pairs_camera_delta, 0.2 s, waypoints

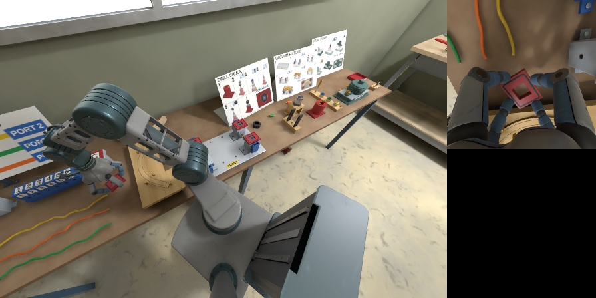R -505 149 686, 0 57 82, 39 -76 53, 68, tips 0 -43 157, 37 0 156, 0 44 157, -36 0 156. Base. Head -55 55. Camera 1545, 0 -57 -82

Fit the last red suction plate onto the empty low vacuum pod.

position x=-1 y=-25 z=-35 rotation rx=+0.0 ry=+0.1 rz=-0.1 grip=-15 thumb thumb_x=+0 thumb_y=+20 thumb_z=-7 index index_x=-22 index_y=+0 index_z=-8 middle middle_x=+0 middle_y=-32 middle_z=-12 ring ring_x=+22 ring_y=+0 ring_z=-9 | base forward=+0 left=+0 turn_left=+0.0
